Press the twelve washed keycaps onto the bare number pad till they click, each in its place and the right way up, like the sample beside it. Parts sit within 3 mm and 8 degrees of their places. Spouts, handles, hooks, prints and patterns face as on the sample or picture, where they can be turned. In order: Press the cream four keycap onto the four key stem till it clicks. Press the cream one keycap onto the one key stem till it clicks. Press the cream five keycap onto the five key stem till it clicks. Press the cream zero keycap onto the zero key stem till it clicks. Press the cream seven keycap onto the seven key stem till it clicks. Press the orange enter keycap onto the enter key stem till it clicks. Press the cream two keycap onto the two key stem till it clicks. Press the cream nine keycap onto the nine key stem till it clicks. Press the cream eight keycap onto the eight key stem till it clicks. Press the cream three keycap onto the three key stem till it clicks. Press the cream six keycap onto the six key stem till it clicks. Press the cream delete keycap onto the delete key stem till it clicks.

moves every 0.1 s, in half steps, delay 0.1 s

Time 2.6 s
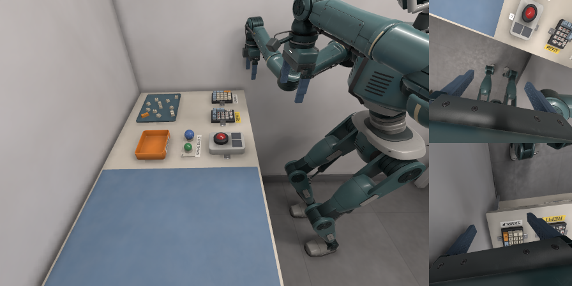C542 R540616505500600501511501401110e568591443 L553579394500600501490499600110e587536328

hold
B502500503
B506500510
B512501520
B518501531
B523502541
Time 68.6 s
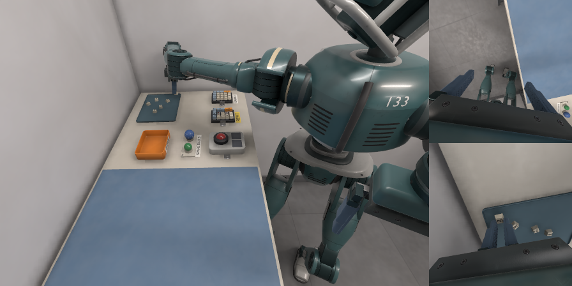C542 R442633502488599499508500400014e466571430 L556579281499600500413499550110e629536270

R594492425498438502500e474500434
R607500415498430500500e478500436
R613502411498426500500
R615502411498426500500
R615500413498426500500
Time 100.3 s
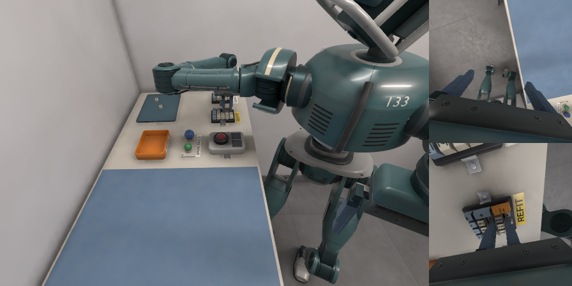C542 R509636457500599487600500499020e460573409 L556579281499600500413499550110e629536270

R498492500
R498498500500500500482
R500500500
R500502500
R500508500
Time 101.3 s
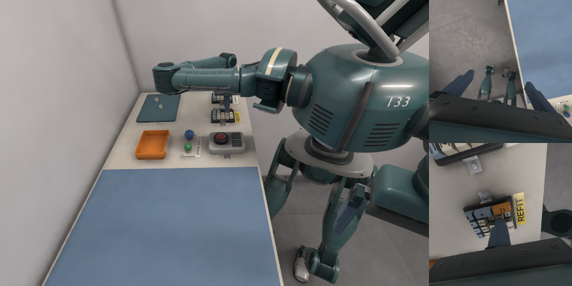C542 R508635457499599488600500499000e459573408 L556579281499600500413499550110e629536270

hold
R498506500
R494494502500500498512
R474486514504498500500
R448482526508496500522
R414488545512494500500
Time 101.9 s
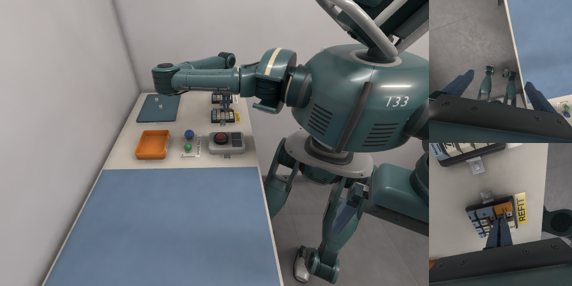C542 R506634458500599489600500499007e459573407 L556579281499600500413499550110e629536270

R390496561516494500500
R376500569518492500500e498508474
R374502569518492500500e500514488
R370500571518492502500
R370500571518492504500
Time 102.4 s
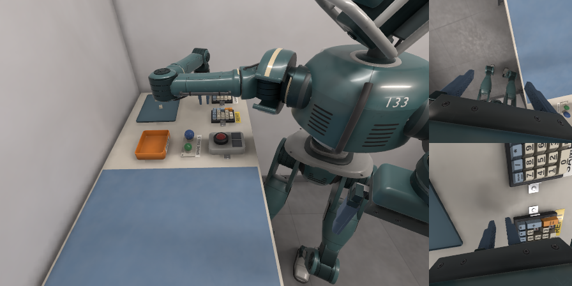C542 R475632475501600503600499506022e459575400 L556579281499600500413499550110e629536270

R372500565520492504500
R372498559520490504500
R370498557520490504500
R372502557520492504500
R376510555518492504500
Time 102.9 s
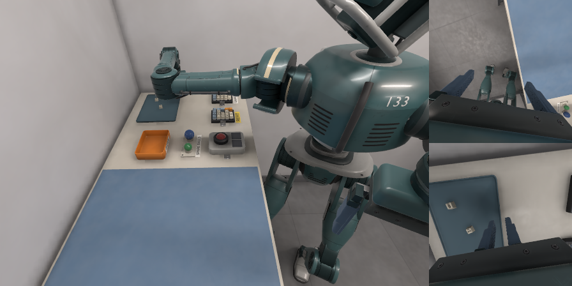C542 R441632490498598519599500514022e460576408 L556579281499600500413499550110e629536270

R384520551516492504500
R410520541514494504500
R438516530510496504500
R468508516506498504500
hold
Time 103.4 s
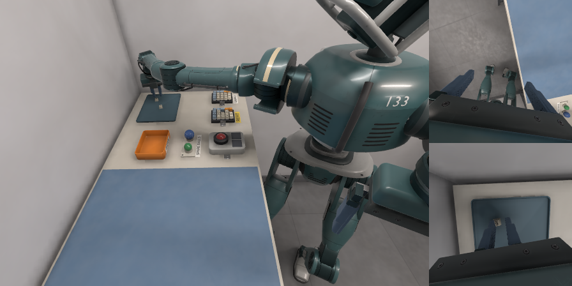C542 R418637500495596529598499520022e463576423 L556579281499600500413499550110e629536270

hold
R500500502
hold
hold
hold
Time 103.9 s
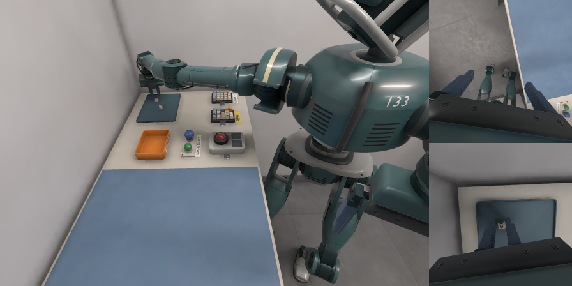C542 R417637500494595530598500520022e463576423 L556579281499600500413499550110e629536270

R500508500500502500500
R500514498
R498514498500502500500
R498510500
R500508500
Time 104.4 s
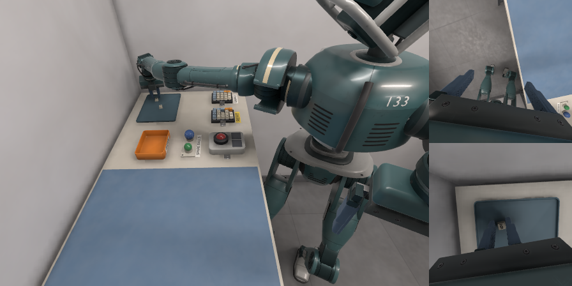C542 R417640500494595530598500518022e464576423 L556579281499600500413499550110e629536270

hold
hold
hold
R500500500500500500490
hold
hold
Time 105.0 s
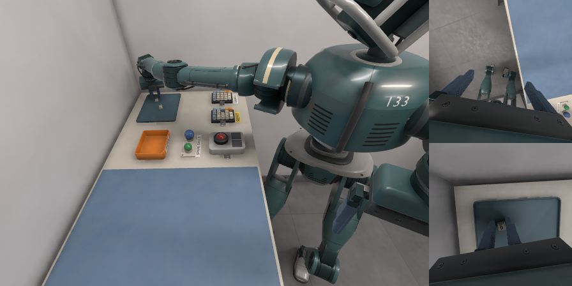C542 R417640500494595530598500518015e464576423 L556579281499600500413499550110e629536270

hold
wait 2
R500478500
R504456500500502500500
R524450492500514500500
R550458480500528498500e484510444
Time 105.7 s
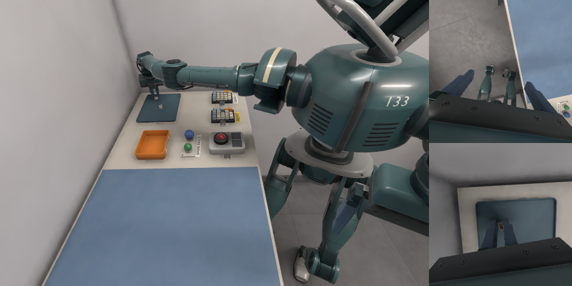C542 R417636500494595530598500518014e463576422 L556579281499600500413499550110e629536270

R582476465500546498500
R610492453500560498500
R624502445498570498500
R632502443498574496500
R634502443498574496500
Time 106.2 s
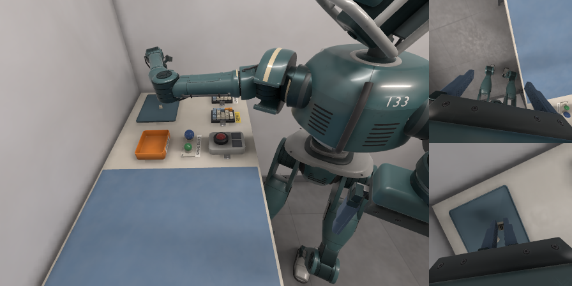C542 R439630490506595530597501476014e459579403 L556579281499600500413499550110e629536270

R630502441500574496500
R632502439500576496500e502512458
R630502439498574494500e502510470
R630502439498574496500e502506482
R628502439498574496500e502504492
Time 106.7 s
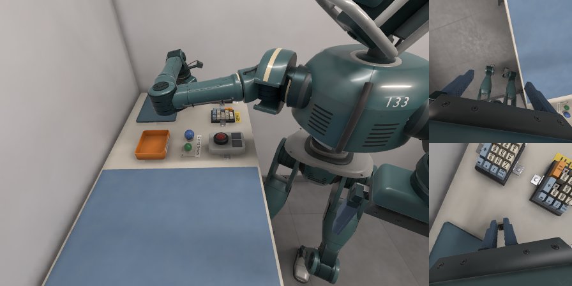C542 R473630476523595520562501421014e459581390 L556579281499600500413499550110e629537270

R626504439498572496500
R614510443498568496500
R590510455498554496500
R558508470498534496500
R530504486498516498500
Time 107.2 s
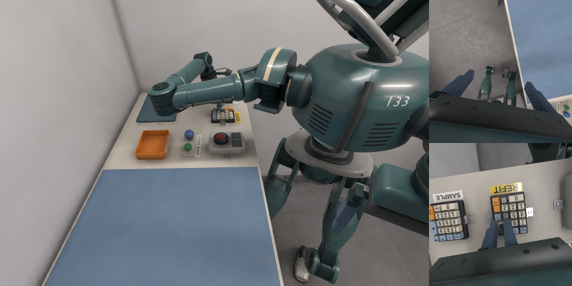C542 R502631462530595503507501400014e459580390 L556579281499600500413499550110e629536270

hold
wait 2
R500500500
hold
hold
R498506498
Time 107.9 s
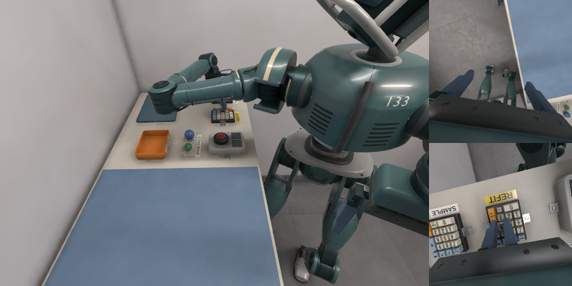C542 R506632460531595500499500400014e459580391 L556579281499600500413499550110e629536270

R496510498
R496512498
R498512498
R500510498
R500506500
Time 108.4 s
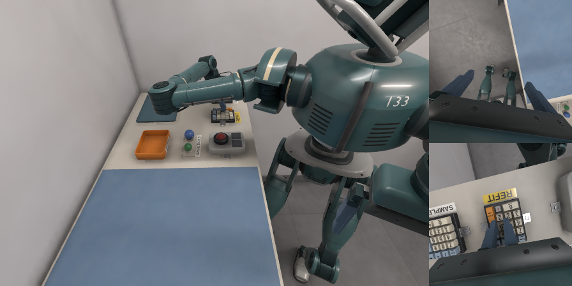C542 R505635459531595500499500400014e459580391 L556579281499600500413499550110e629536270

hold
R500502500500498500505
hold
R500500500500500500500
hold
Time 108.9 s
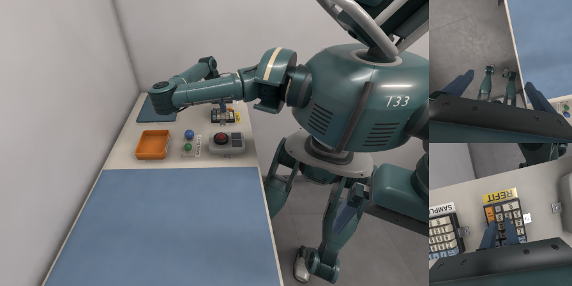C542 R505635459531595500500500400019e459580391 L556579281499600500413499550110e629536270

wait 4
R500496500
R500494500500500500497
R500494500
R502498500500500500484
hold
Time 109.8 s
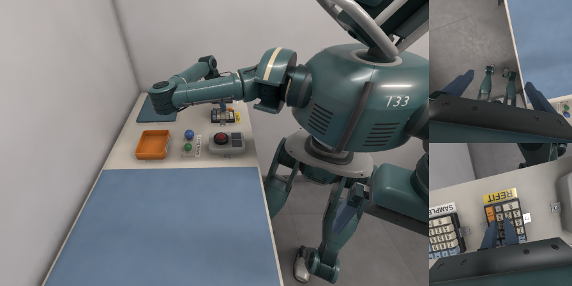C542 R505634460531595500500500400012e459580391 L556579281499600500413499550110e629536270

R500502500
R500506500
R500508500
R500506500500494500500
R500502500500486500500
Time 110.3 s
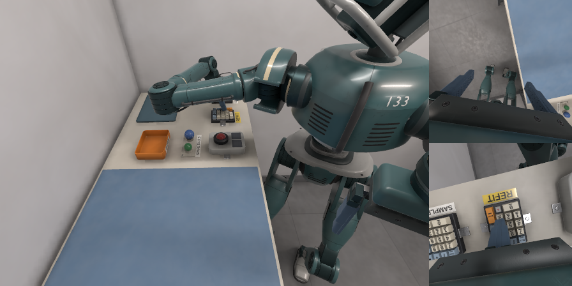C542 R506635460531595500500500400000e459580391 L556579281499600500413499550110e629536270

R500502502500482500500
R500504502500484500500
R500508500500490500500
R498512500
R498516500
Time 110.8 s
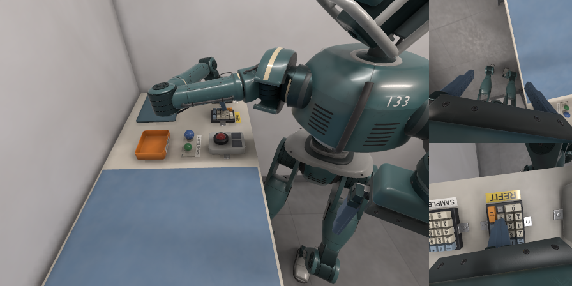C542 R506635460531595504512501401000e459580389 L556579281499600500413499550110e629536270

R498520498
hold
hold
hold
hold
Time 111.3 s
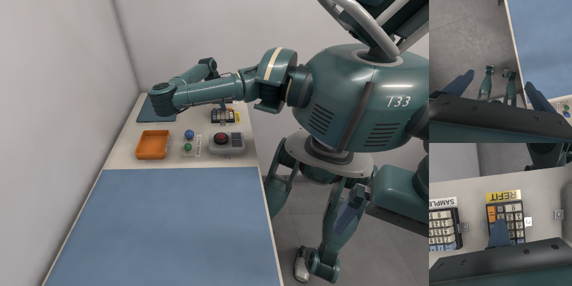C542 R506635460531595504512501401000e459580389 L556579281499600500413499550110e629536270

R498506500
R494494502498498502512
R474484508498498506500e500504502
R448480516500496510522
R414488525498494514500
R390498533498494518500
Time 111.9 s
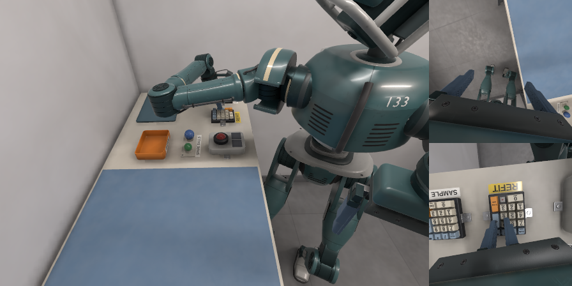C542 R495632463525597504515500401022e459580389 L556579281499600500413499550110e629536270

R378502537498494520500
R374502537496492522500
R370502535496492522500
R366504535496492522500
R358504533496492522500
